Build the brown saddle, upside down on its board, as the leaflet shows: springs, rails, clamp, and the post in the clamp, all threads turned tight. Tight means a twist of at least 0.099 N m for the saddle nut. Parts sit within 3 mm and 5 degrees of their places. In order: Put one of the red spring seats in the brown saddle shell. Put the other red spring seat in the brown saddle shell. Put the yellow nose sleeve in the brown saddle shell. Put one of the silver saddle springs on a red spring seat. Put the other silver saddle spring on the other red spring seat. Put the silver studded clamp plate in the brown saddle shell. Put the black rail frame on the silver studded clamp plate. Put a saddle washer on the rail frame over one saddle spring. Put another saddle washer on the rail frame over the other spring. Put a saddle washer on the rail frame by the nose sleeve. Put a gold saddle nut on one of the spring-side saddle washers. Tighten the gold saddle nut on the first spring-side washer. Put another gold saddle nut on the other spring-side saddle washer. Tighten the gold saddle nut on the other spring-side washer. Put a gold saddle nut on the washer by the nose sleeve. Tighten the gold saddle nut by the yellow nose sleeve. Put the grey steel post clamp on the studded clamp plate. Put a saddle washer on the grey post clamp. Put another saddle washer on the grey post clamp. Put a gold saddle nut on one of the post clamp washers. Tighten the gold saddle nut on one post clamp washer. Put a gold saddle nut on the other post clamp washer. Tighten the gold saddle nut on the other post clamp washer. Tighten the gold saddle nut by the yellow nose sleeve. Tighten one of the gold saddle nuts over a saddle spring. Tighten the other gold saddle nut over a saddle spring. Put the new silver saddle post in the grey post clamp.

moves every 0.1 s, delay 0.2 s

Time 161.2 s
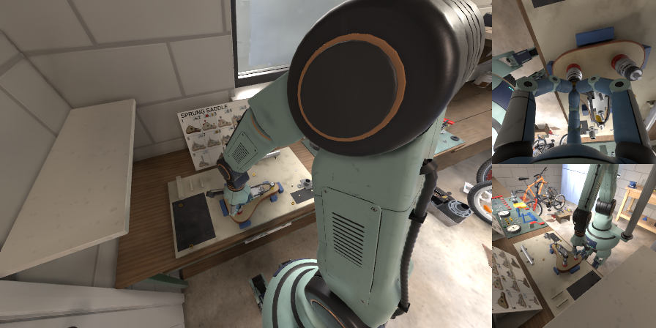C550 R491648322500600500533500594007t500489632i510506632m490506633e523514285 E478551

R500502500500555500500
R500502500500556500500
R500502500500557499500
R500502500500556499500
R500502500500556500500
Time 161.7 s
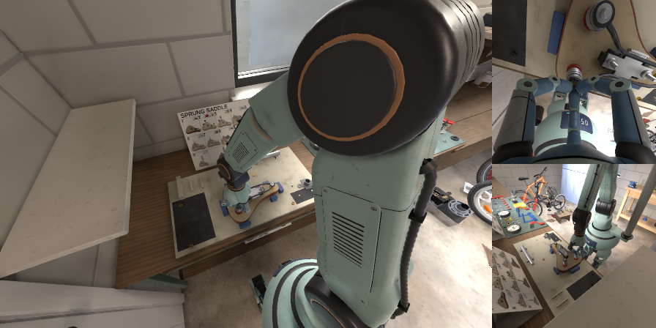C550 R491648322500600500598500519007t500489632i510506632m490506633e523514286 E478551

R500502500500542500500t500504497i494496496m506496496
R500502500500522500500t500499500i499500500m501500500
R500502500500494500500t500498500i502501500m498501500
R500502500500466500500t500496500i504502500m496502500
R500501500500449500500t500496500i504502500
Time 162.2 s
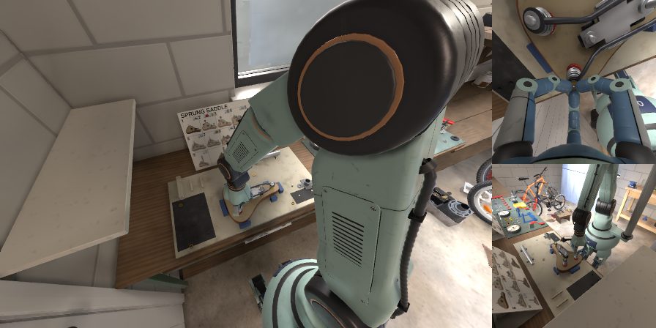C550 R491648322500600500582500443008t500488632i510506632m490506633e523514286 E478551

R500500500500444500500
R500500500500445500500
R500500500500445500500
R500500500500444500500
R500500500500445500500
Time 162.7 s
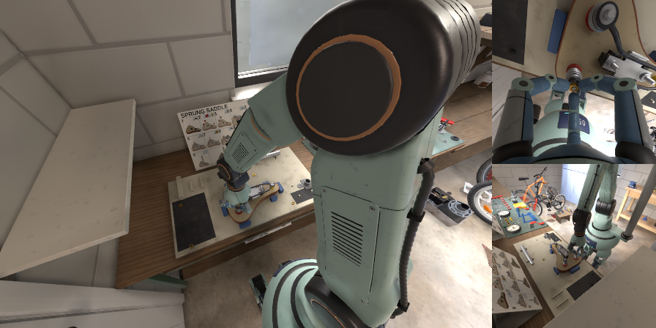C550 R491648322500600500594500534016t500484632i514508632m486508633e523514286 E478551

R500500500500444501500
R500500500499445501500
R500500500500445500500
R499500500500444500500
R499500500500445500500
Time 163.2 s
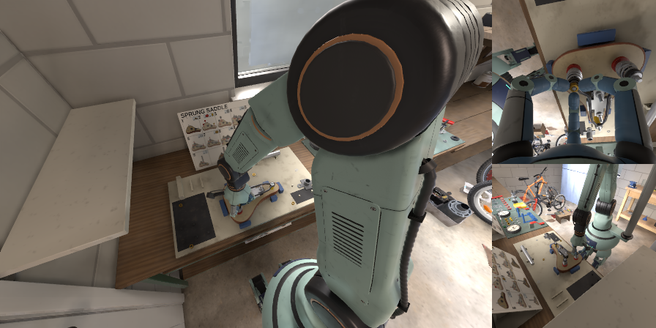C550 R491648322500600500518500598016t500484632i514508632m486508633e523514286 E478551

R500500500500445500500
R501500500500445500500
R500500500500445500500
R500500500500445500500
R500500500500444500500
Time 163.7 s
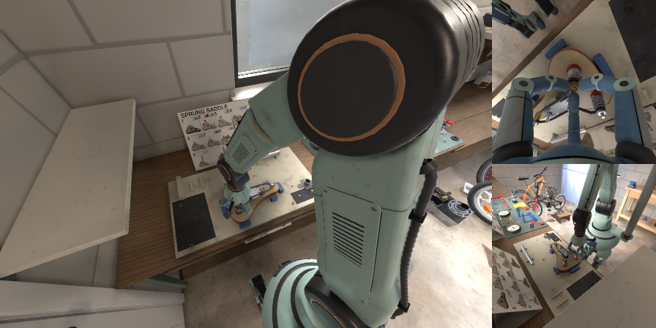C550 R491648322500600501424500565016t500484632i514508632m486508633e523514285 E478551

R500500500500445500500
R500500500500445500500
R500500500500444500500
R500500501500444500500
R500501500500445500500
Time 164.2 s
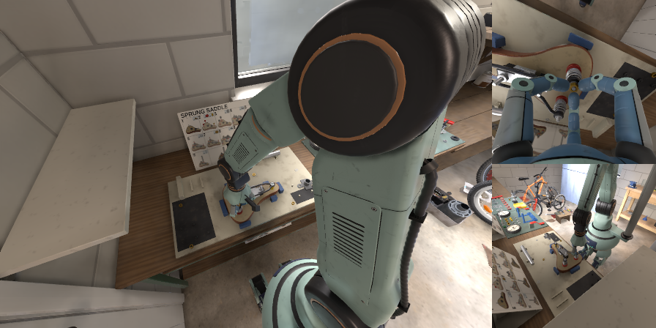C550 R491648322499600500406500466016t500484632i514508632m486508633e523514285 E478551

R500501500500444500500
R500500500500452500500
R500499500500461500500
R500500500500475500500t500505500i496498500m505497499
R500500500500488500500
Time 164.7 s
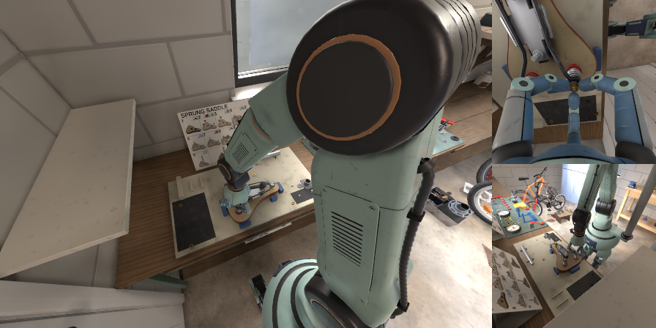C550 R491648322500600500468500405016t500484632i514508632m486508633e523514286 E478551

Ri496498500m505497500
R500500500t500499500i496497500m501500500
Rt500501499i497498498m503498498
Rt500503498i496497496m505497496
hold
R500501500500503500500m504498497
R500501501500509500500
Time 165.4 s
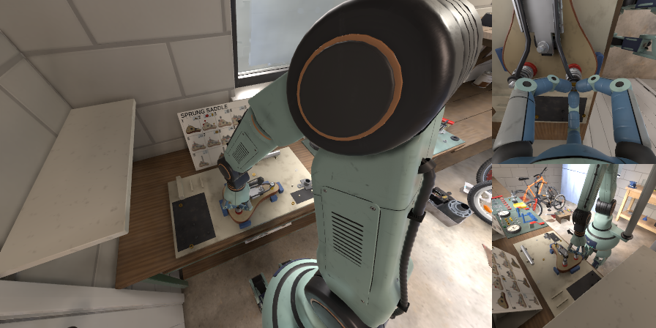C550 R491648322500600500491500400008t500488632i510506632m490506633e523514286 E478551

R500501501500513500500i496498498
R500501500500514500500
R500501500500524500500
R500501500500541500500
R500501500500552500500
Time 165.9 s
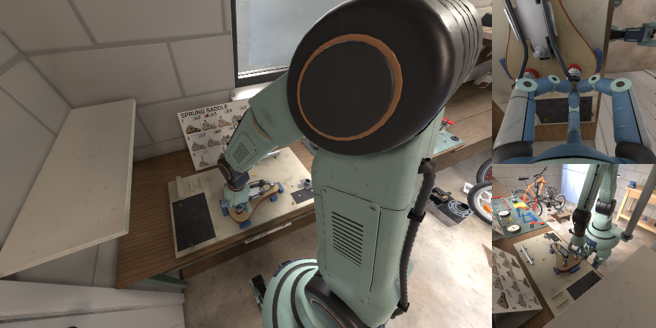C550 R491648322500600500474500403008t500488632i511506632m490506632e523514286 E478551

R500501500500556500500
R500500500500556500500
R500500500500556499500
R500501500500556499500
R500501500500555500500t500503498m505497497
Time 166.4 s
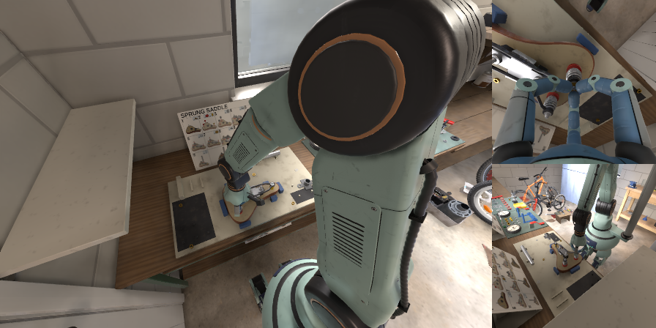C550 R491648322499600500412500452008t500488632i510506632m490506632e523514285 E478551

R500501500500556500500i495497497m506497496
R500501500500555500500
R500501500500556500500t500505497i493497496m507496495
R500501500500555500500
R500500500500556500500t500506496i492496494m509496494
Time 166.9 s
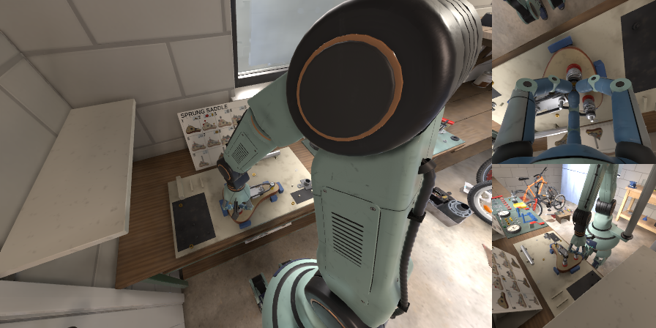C550 R491648322500600500421500561008t500488632i510506632m490506632e523514286 E478551

R500500500500556500500
R500500501500556500500t500507495i491495493m510495492
R500500501500556500500
R500500500501556500500i489494492m511494491
R500500500501555500500t500508494m512494491
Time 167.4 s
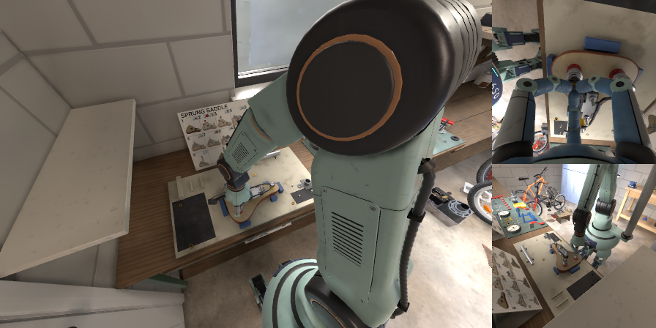C550 R491648322500600500512500599008t500488632i510506632m490506632e523514286 E478551

R500500501500556500500t500509494i488494491m513493490
R500500501500556500500
R500500501500555500500t500510493i487493490m514493489
R500500501500555500500i486492489m515492488
R500500501500555500500
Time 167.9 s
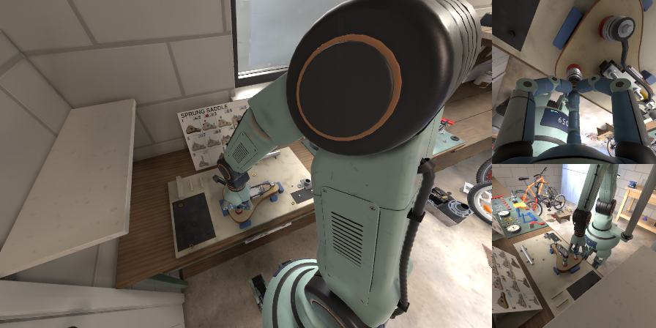C550 R491648322500600500592500538008t500488632i510506632m490506632e523514286 E478551

R500500500500556499500t500511492i485492488m516492487
R500500500500542499500t500512491i484491487m517491486
R500500500500520500500
hold
Rt500510492i486492489m515492488
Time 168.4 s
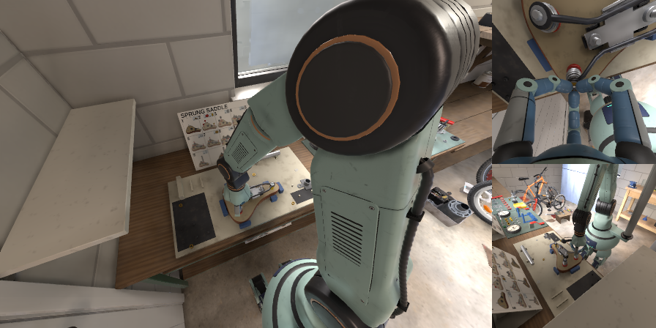C550 R491648322500600500584500445008t500489632i510506632m490506632e523514286 E478551

Rt500508494i489494492m512494491
Rt500504497i494497496m507497496
Rt500501500i499500500m501500500
R500500500500487500500t500498500i502501500m498501500
R500500500500465500500t500496500i504502500m496502500
R500501500500450500500t500496500
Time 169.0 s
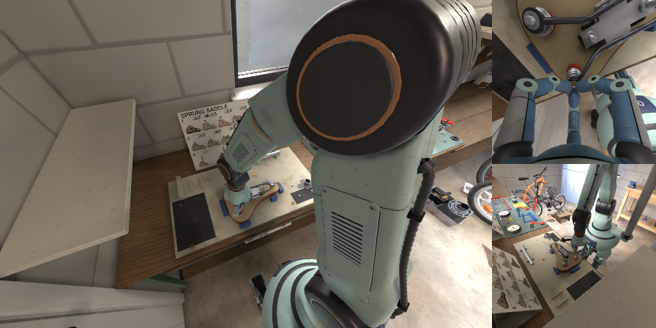C550 R491648322500600500581500442008t500489632i510506633m490506633e523514286 E478551

R500501500500445500500
R500500500500451500500
R500500500500462500500t500499500
R500500500500476500500
hold
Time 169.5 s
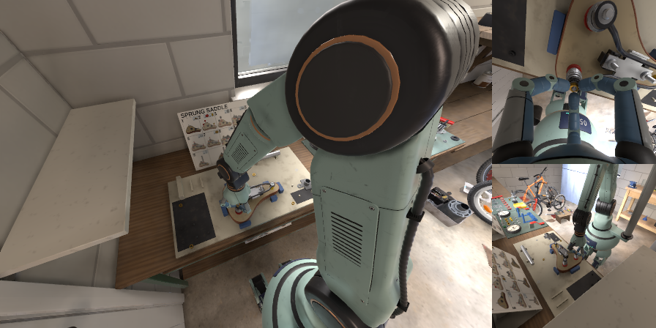C550 R491648322501600500598499521016t500484632i514508633m486508633e523514286 E478551

hold
Rt500500501
Rt500505501i496497500m504498500
hold
Rt500505500i496497500m504498500
Rt500500499i495498500m505497500
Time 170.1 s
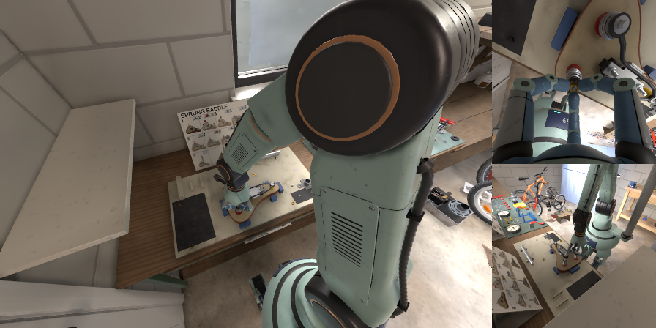C550 R491648322501600500591499541013t500486633i513507633m487507633e523514286 E478551

Rt500502498i497498498m503498498
Rt500504497i495498496m505497496
hold
hold
Rt500503499
Ri496497497
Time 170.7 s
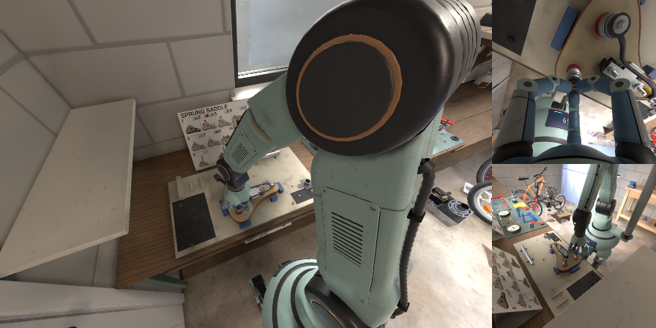C550 R491648322501600500591499541008t500488632i510506632m490506633e523514286 E478551

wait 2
R500501500500505500500
R500501500500511500500
R500501500500513500500
R500501500500513500500
R500501500500513500500
R500501500500514500500
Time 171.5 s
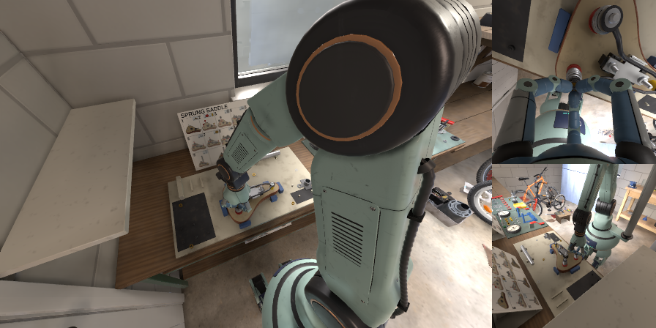C550 R491648322500600500596500527008t500488632i510506632m490506633e523514286 E478551

R500501500500514500500
R500501500500513500500
R500501500500513500500
R500501500500514500500
R500501500500514500500
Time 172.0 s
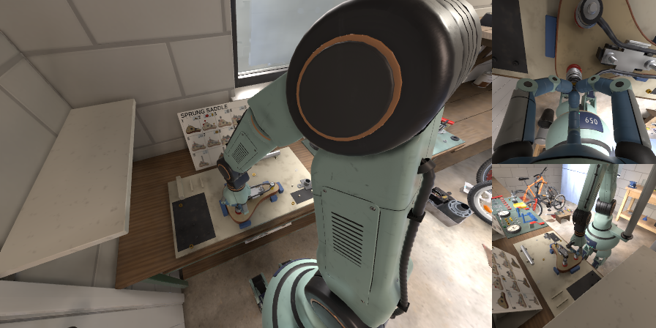C550 R491648322500600500600500502008t500488632i510506632m490506633e523514286 E478551

R500501500500513500500
R500501500500513500500
R500501500500514500500
R500501500500514500500
R500501500500513500500
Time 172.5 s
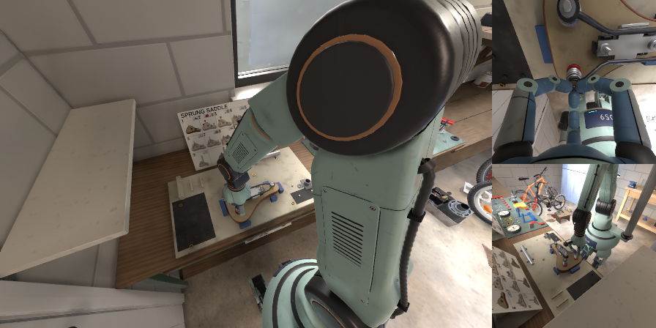C550 R491648322500600500598500480008t500488632i510506632m490506633e523514286 E478551

R500501500500513500500
R500501500500513500500
R500501500500513500500
R500501500500513499500
R500501500500508499500
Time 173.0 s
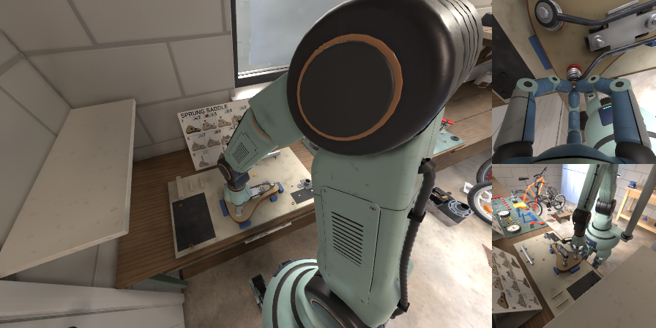C550 R491648322500600500589500454008t500488632i510506632m490506633e523514286 E478551

hold
hold
Rt500502499i497497497m504497497
R500501500500497500500t500501500i499499499m501499499
R500500500500477500500t500499500i501501500m499501500
R500500500500456500500t500496500i503502500m497502500
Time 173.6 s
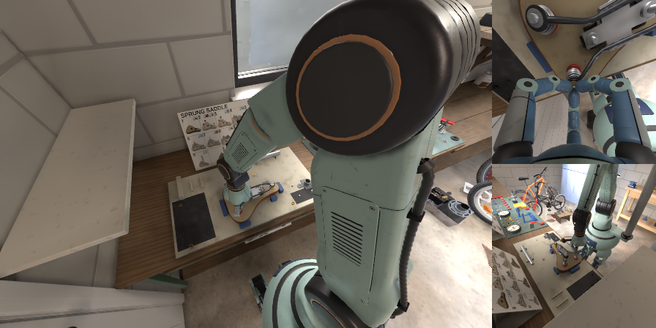C550 R491648322500600500584500446008t500488632i510506632m490506633e523514286 E478551

R500500500500447500500i504502500m497502500
R500500500499446500500t500497500m497502500
R500500500499456500500t500498500
R500500500500468501500
R500500500500483501500
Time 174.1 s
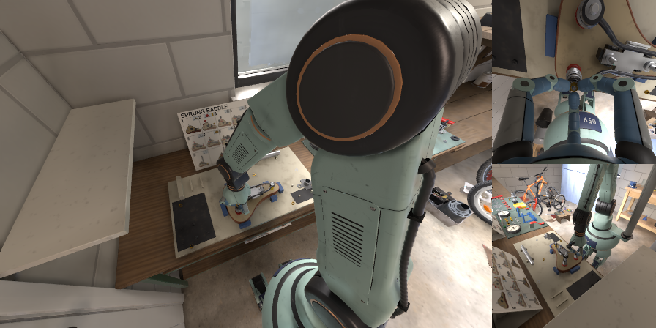C550 R491648322501600500599499516015t500485632i513508632m487508633e523514286 E478551

hold
hold
Rt500505500i496498500m504497500
hold
Rt500505500i496498500m504497500
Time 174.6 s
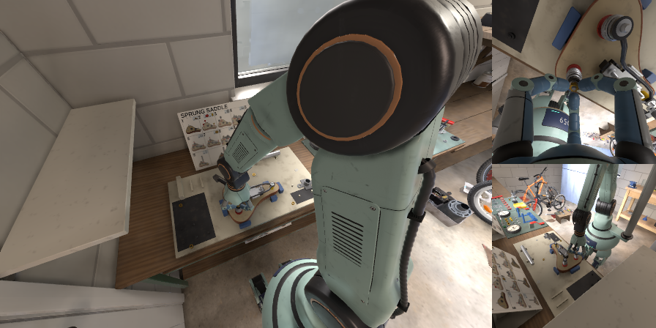C550 R491648322500600500589500545017t500484632i514508632m486509633e523514286 E478551

Rt500504500i496498500m505498500
Rt500499500i496498500m501500500
Rt500502499i497498498m503498498
Rt500503497i495497496m505497495
Rm506497496
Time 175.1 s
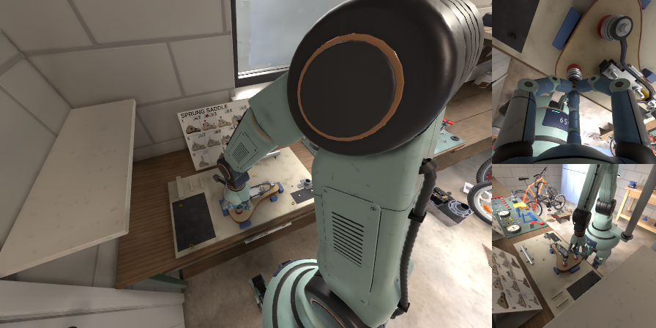C550 R491648322500600500589500545008t500488633i510506633m489506634e523514286 E478551

Ri495497496m506497496
Rt500504497i494496495m507497495
Rt500505497m508496495
Ri493495494m509496494
Rt500506496i492495494
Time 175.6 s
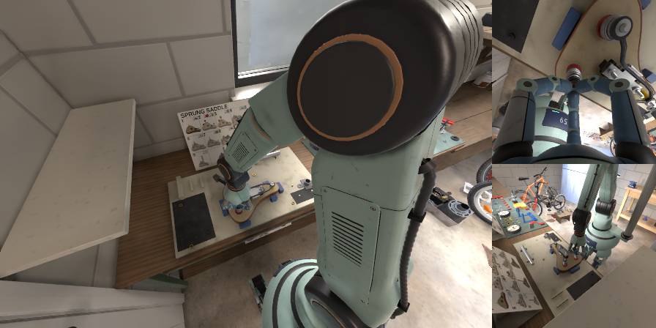C550 R491648322500600500589500545008t500488632i510506633m489506633e523514286 E478551

Rt500507496i492495493m510495493
Ri491494493m511495493
R500500500500501500500
R500501500500505500500t500508494i490493491m512494491
R500501500500510500500
R500501500500513499500t500509494i488492490m514493490
R500501500500514499500t500510493m514493489
R500501500500514500500i487491489m515493489
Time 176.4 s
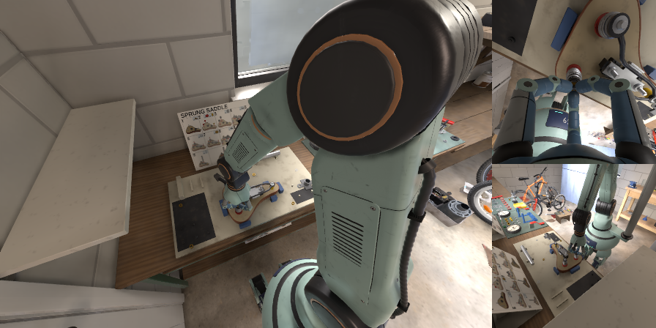C550 R491648322500600500591500540007t500488632i510506633m489506633e523514286 E478551

R500500500500513500500i487491488m516492488
R500500500500513500500t500511492i486491488m516492487
R500501500500513500500i485490487m517492487
R500501500500513500500t500512491i485490486m517491486
R500500500500513500500m518491485
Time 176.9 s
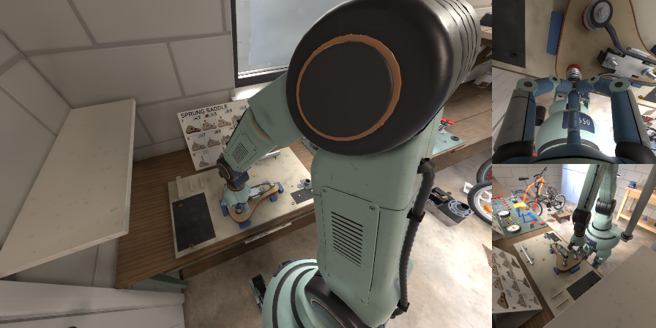C550 R491648322500600500599500514007t500489632i509506633m489506633e523514286 E478551

R500500500500513500500
R500500500500513500500
R500500500500513500500
R500500500500514500500
R500500500500513500500
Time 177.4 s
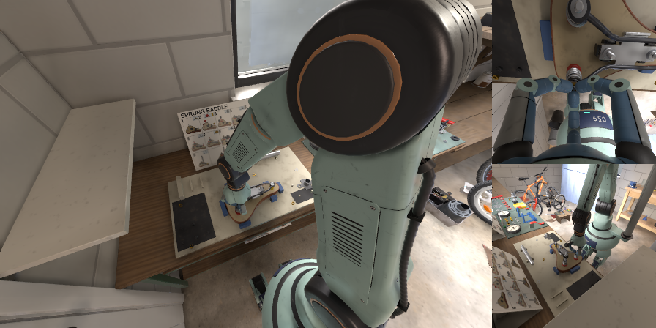C550 R491648322500600499599500489007t500489632i509506633m489506633e523514286 E478551

R500500500500513500500
R500500500500513499500
R500500500500513499500
R500500500500513500500
R500500500500512500500
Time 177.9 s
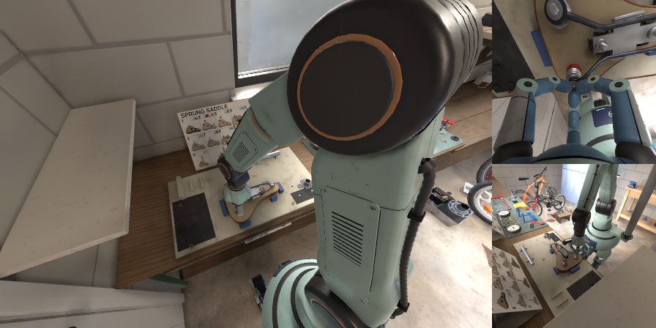C550 R491648322500600499594500465007t500489632i509506633m489506633e523514286 E478551

R500500500500508500500
hold
hold
Rt500510493i488491490m515494489
R500500500500496500500t500503498i496497497m505498497
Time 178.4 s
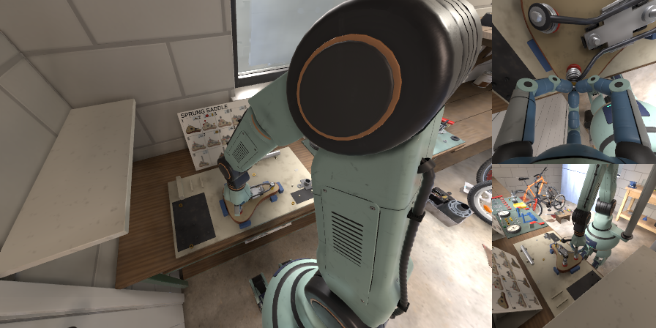C550 R491648322500600499586500449007t500489632i509506633m489506633e523514286 E478551

R500501500500477500500t500499500i501500500m499500500
R500501500500456500500t500496500i503502500m497502500
R500501500500446500500t500495500i504502500m496503500
R500501500500447500500i504502500m497502500
R500500500500456500500
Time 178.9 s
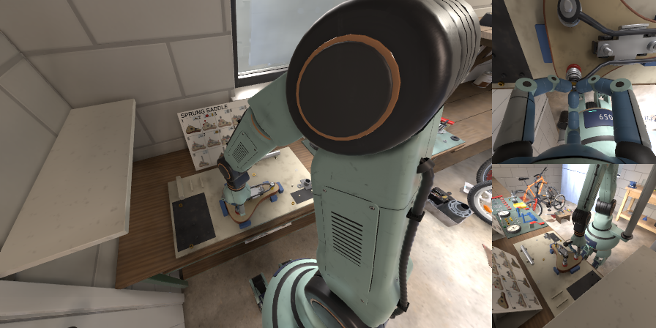C550 R491648322500600500600500491011t500486632i511507633m488506633e523514286 E478551

R500500500500468500500
R500500500500483501500
hold
hold
Rt500505500i496497500m505498500
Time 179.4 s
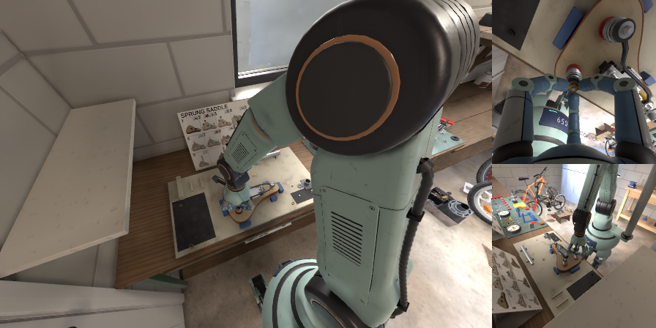C550 R491648322500600500587500550017t500484632i514508633m486508633e523514286 E478551

hold
Rt500505500i496497500m505498500
Rt500499500i495498500m505497500
Rt500502499i497499498m503498498
Rt500503497i495498496m505497495
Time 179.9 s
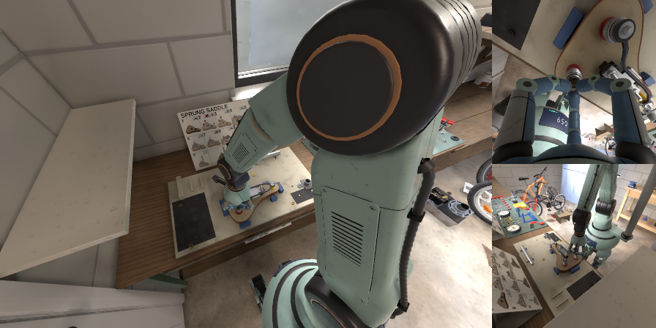C550 R491648322500600500587500549009t500487633i511506633m489507633e523514286 E478551

Rm505497495
Rt500504498
Rt500504498i495497497m506496496
Ri495496496m507496495
Rt500505497i494495495m508496494
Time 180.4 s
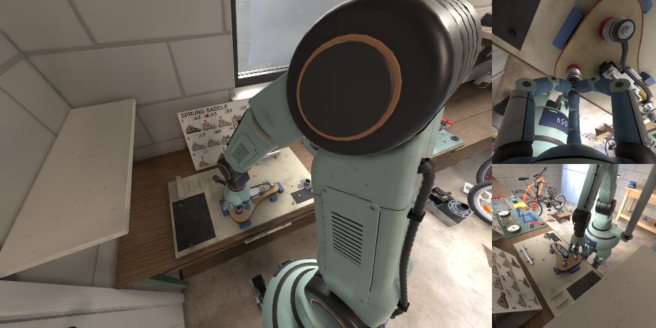C550 R491648322500600500587500549008t500487632i510506632m489506633e523514286 E478551

Rm509496494
Rt500506497i493495495
Rt500506496i492494494m510495493
hold
R500501500500501500500t500507495i491493493m511495492
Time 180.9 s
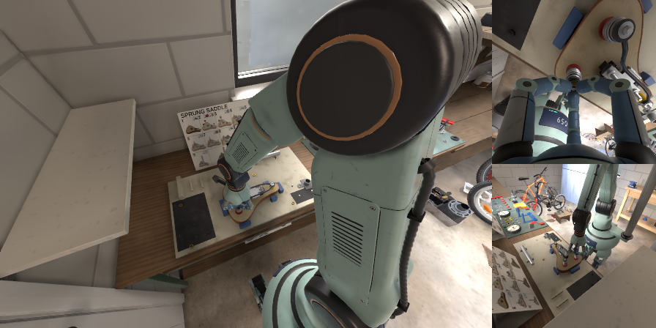C550 R491648322500600500587500549008t500488632i509506632m489506633e523514286 E478551

R500500500500506500500
R500500500500511499500t500508494i490492491m513494491
R500501500500512499500t500509494
R500501500500513500500
R500500500500513500500t500509493i489491490m514494490
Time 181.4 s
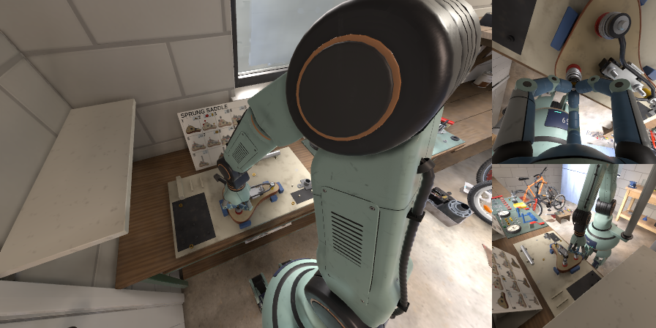C550 R491648322501600500592499540008t500488632i509506632m489506633e523514286 E478551

R500500500500513500500t500511493i488490489m515493489
R500501500500513500500t500510493i489491490m514494490
R500501500500513500500t500509494i490491491m513495491
R500500500500513500500t500510493i489491490m514494490
R500500500500514500500t500511492i487490489m516493489
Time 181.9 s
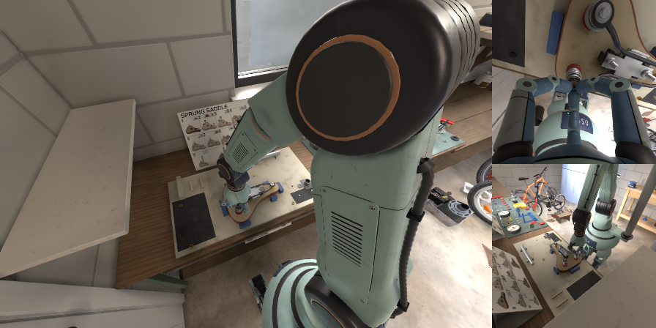C550 R491648322500600500599500516008t500488632i509506632m490506633e523514286 E478551

R500501500500513500500t500510493i489490490m515494490
R500501500500513500500t500509493i490491491m513495491
R499501500500513500500t500510493i489491490m514495490
R499501500500513500500t500511492i488490489m516494489
R500501500500513500500t500512491i486489487m517493487
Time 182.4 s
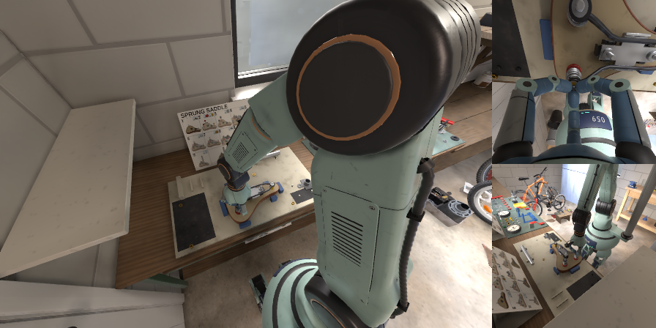C550 R491648322500600500600500493007t500488632i509506632m490506633e523514286 E478551

R500501500500513500500t500513490i485488486m518492486
R500501500500513500500
R500500500500513500500
R499500500500513500500
R499501500500512500500t500511491i487489488m516494488
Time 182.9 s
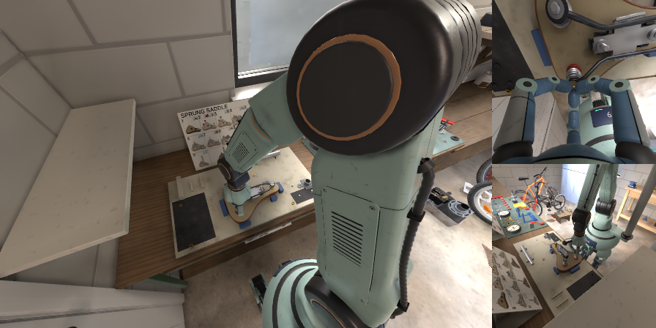C550 R491648322500600499594500466007t500488632i509506632m490506633e523514286 E478551

R500501500500508500500t500510492i489490490m514495490
Rt500511492i488489489m516494489
Rt500512490i486488487m517493487
Rt500513490i486487486m518493486
Rt500510493i489491490m514495490
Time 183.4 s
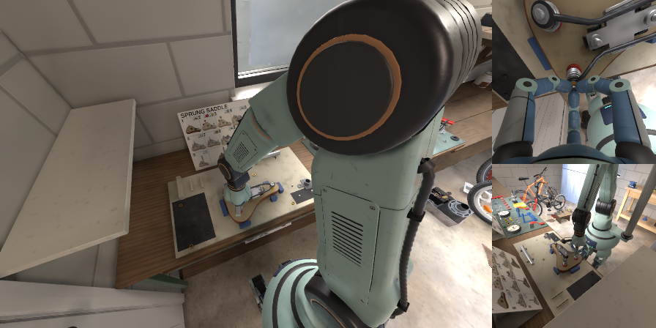C550 R491648322500600499588500453007t500488632i509506632m490506633e523514286 E478551

Rt500503498i496496497m505498497
R499500500500496500500t500499500i501500500m499500500
R499500500500477500500t500496500i503502500m497502500
R500500500500456500500t500495500i504502500m496502500
R500500500500446500500t500497500m496502500
R500500500500446500500t500499500
R500500500500457500500i502500500m499501500
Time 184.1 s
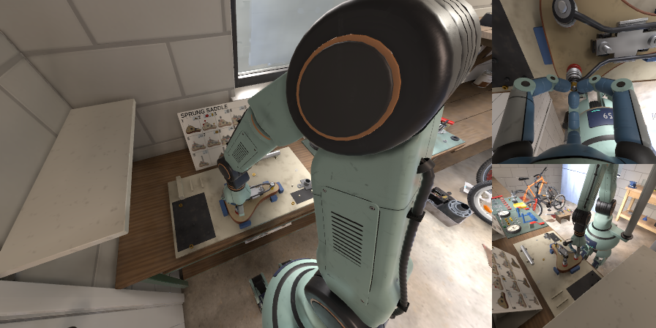C550 R491648322500600499599500485013t500485632i512508632m488507633e523514286 E478551

R500500500500468500500i501500500
R500500500500482500500
hold
hold
Rt500505500i496497500m505498500
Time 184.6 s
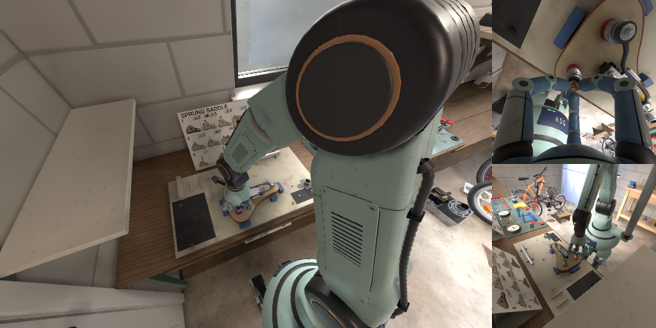C550 R491648322501600500585499553017t500484632i514508633m485508633e523514286 E478551

hold
Ri496497500m505497500
Rt500504501i495498500m505497500
Rt500499501i495498500m500499500
Rt500502498i496498497m504497496
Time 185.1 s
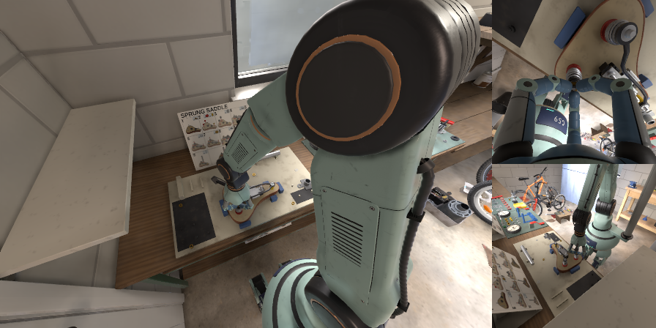C550 R491648322501600500585499553008t500488632i511506633m490507633e523514286 E478551

Rt500503497i495497495m505497495
Ri496498496
Ri495498496m506497496
Ri494497496m507496496
R500500500t500504497i493497495m507496495
Rt500505497i493496495m508495495
Rt500506496i492496494m509495494
hold
Ri491495493m510494493
